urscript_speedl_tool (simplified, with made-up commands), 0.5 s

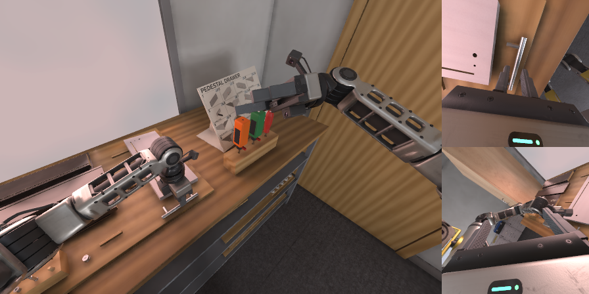R 54 160 312, -96 8 -25, -15 64 76, 110. L -132 488 300, 0 100 0, 65 0 -76, 24. Base. Camera 540, 0 66 75, 100 0 0

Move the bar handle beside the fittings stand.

right: speedl(in_tool([0.000, 0.000, 0.000, 0.00, 0.00, 0.00]), a=5)
right: rq_move(0)
left: speedl(in_tool([0.000, 0.001, 0.046, -0.01, 0.00, -0.01]), a=5)
left: rq_move(199)
set_base([0.000, 0.000, 0.000])
